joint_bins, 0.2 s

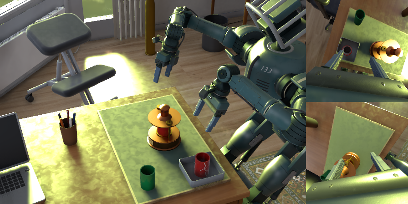R joints 106 48 -84 110 -86 97 117, 457 -191 973, 25 0 -97, -79 -58 -20, 80. L joints 114 48 -88 120 -86 89 -102, 429 156 988, 36 -6 -93, 9 -99 10, 80. Torso joints 261. Base. Camera 1007 1242 1973, -27 -76 -59, -94 34 0

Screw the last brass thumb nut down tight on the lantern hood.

131 151 133 149 122 126 102 185 128 128 128 128 128 128 128 185 128 128 128 128
